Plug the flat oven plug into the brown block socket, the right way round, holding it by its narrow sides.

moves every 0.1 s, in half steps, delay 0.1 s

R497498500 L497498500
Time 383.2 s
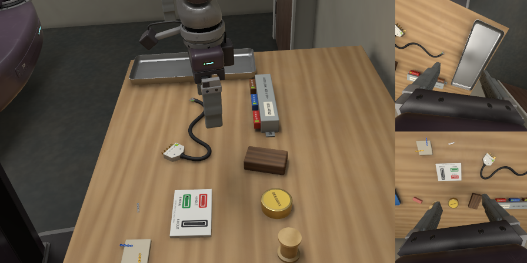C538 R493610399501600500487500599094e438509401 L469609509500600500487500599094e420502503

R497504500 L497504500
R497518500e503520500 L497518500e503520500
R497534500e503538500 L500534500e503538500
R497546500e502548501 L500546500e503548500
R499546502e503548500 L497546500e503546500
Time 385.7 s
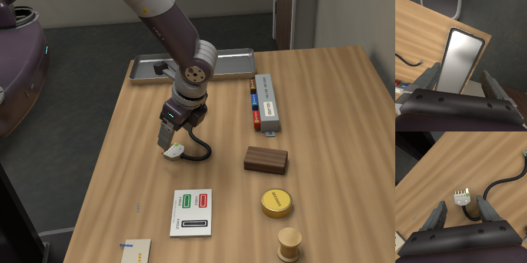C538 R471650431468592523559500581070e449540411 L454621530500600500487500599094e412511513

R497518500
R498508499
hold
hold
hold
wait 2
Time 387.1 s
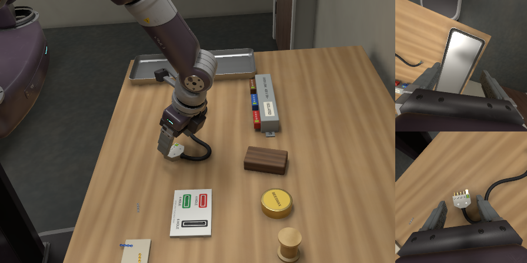C538 R470654431468592524560500580070e450543412 L453621530500600500487500599094e412510513

R494532501
R497532500
R498524499
R498514499
hold
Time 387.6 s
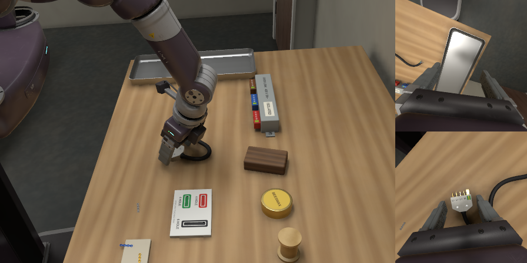C538 R470662431468592524560500580070e452549412 L453621530500600500487500599094e412510513

hold
hold
R498500499500500500460
R498500499500500500460
R500498500500500500460
R499498502500500500490
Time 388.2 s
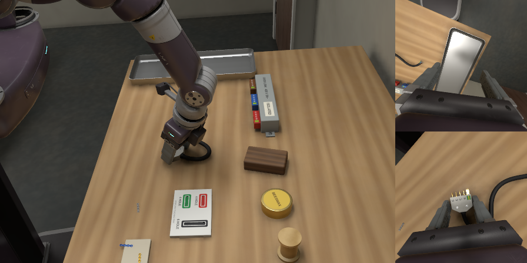C538 R469662431468592524560500580047e453550412 L453621530500600500487500599094e412510513

R497498500500500500490
R498498499501500498490
R498498499
hold
hold
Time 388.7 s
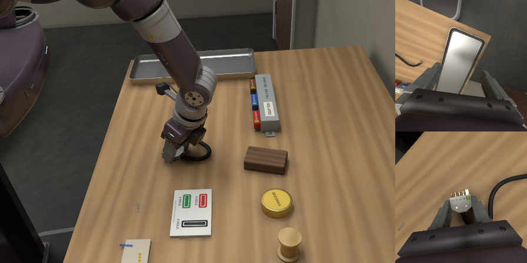C538 R470662431468592524560500580047e452550412 L453621530500600500487500599094e412510513

hold
hold
R498482499500496500500
R496466499500490500500
R490464500500470500500
R486472499499448502500
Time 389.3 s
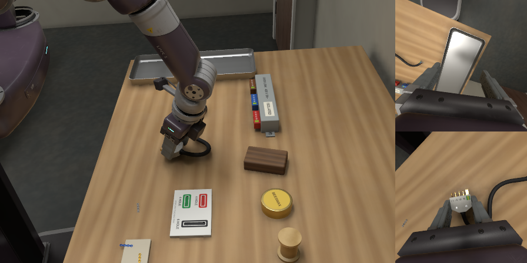C538 R469658431467592522555499583047e452547412 L453621530500600500487500599094e412510513

R486482499499436502500
R487492500500432500500
R487498500500432500500
R490498500500432500500
R493498502500432500500
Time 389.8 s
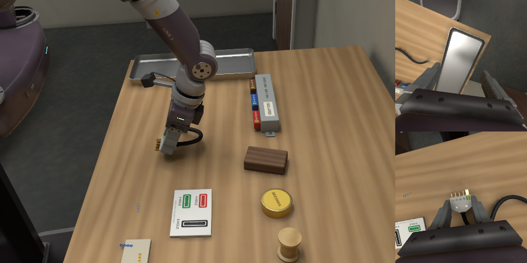C538 R466655431460592500501500600047e450546419 L453621530500600500487500599094e412510513

R494498505500432500500
R497500508500432500500
R500500510500432500500
R502500514500432500500
R505498516500432500500
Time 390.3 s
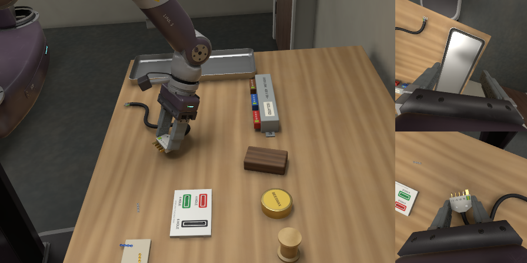C538 R466656433467592477442500581047e448547429 L453621530500600500487500599094e412510513

R508498519500432500500 L498498499
R513498523500432500500
R515500527500432500500
R517500531500432500500
R520500533500434500500
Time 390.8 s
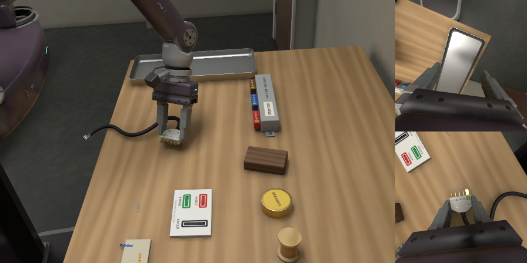C538 R469656439486591462405499532047e443547439 L453621530500600500487500599094e412510513

R524500538503434500500
R528500542503432500500
R530500546501432498500
R532500550500432500500
R536498555501432498500
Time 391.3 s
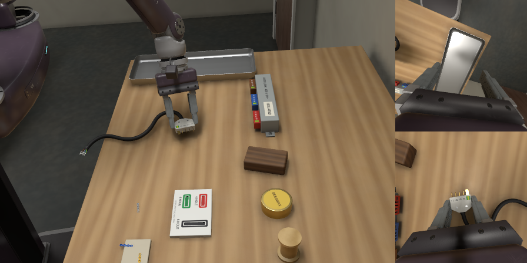C538 R476656451510591461404499472047e438548447 L453621530500600500487500599094e412510513

R541498562503434500500
R542500567503432500500
R547500571501432498500
R549500575501432498500
R551500579503434500500
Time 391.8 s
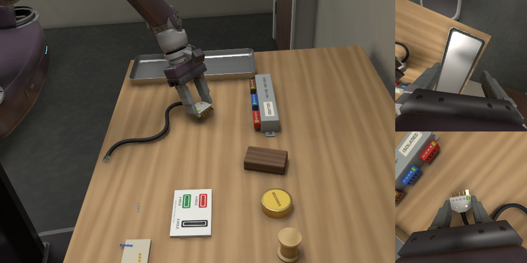C538 R487656469531592474438498421047e436551452 L453621530500600500487500599094e412510513

R552500580503438500500
R551498574503444500500
R547500566504450498500
R546502552504460498500
R545504537503472500500
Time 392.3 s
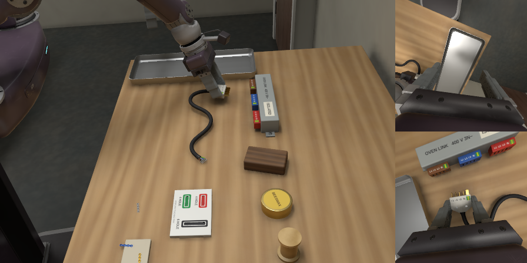C538 R499657488539592493485498401047e438558456 L453621530500600500487500599094e412510513

R543504520503484500500
R537504508501492498500
R526504499
R515502497
hold
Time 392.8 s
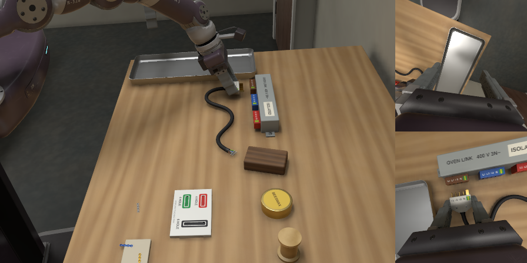C538 R508659492539592497496498400047e441568455 L453621530500600500487500599094e412510513

hold
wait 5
R498496496
hold
hold
hold
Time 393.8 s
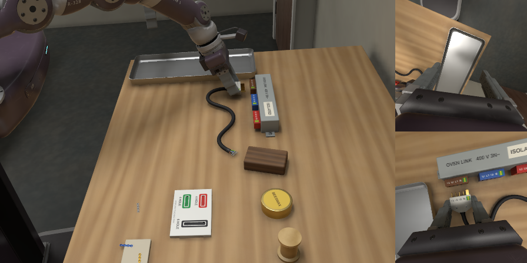C538 R509659492540592497496499400047e442569455 L453621530500600500487500599094e412510513

R501496498
R504494498501498498500
R507494498501496498500
R510496497
R510496497
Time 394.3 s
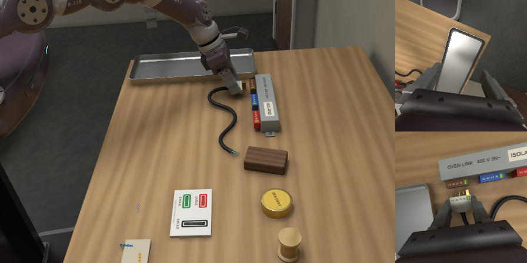C538 R510658492540592498498499400047e442569455 L453621530500600500487500599094e412510513

R508498496
R508498496
R507498498
R506496499
R504496498
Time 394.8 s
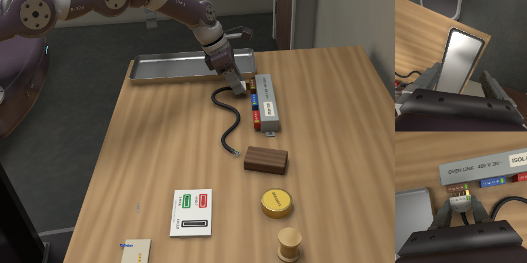C538 R513659492540592498498499400047e443572454 L453621530500600500487500599094e412510513

hold
hold
R502496497
R508496496
R511496496500502497500
R514496495
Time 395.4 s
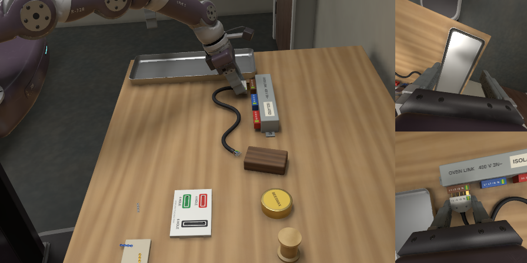C538 R513659492539592498498499400047e443573454 L453621530500600500487500599094e412510513

R518496496501502496500
R522496494
R525496494499500494500
R526498495499500492500
R529498495
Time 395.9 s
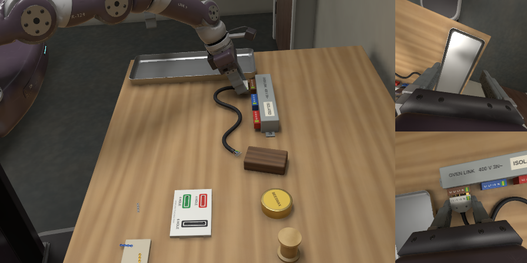C538 R514659492539592499497500400047e444576453 L453621530500600500487500599094e412510513

R532496494
R534496495
R534496495
R504502498500500500500
hold
